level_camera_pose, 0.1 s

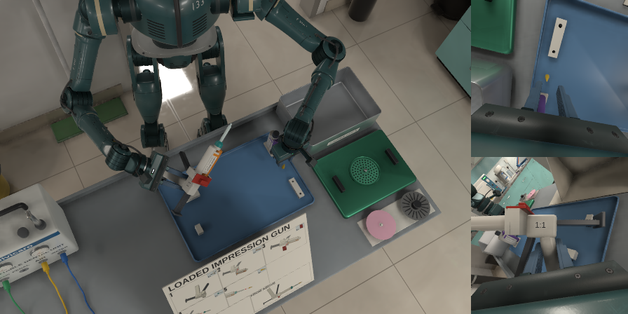R -67 1354 508, 87 46 -17, -37 40 -84, 26. L 255 1402 611, -1 100 0, -87 -1 -49, 30. Base. Camera 1471, 6 91 40, 100 -7 0
R483839377587546483463540416026 L564851403499600500413499451030 B500500500

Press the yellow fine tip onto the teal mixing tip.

R483838377588546484463542417000 L565851403500600499412500452030
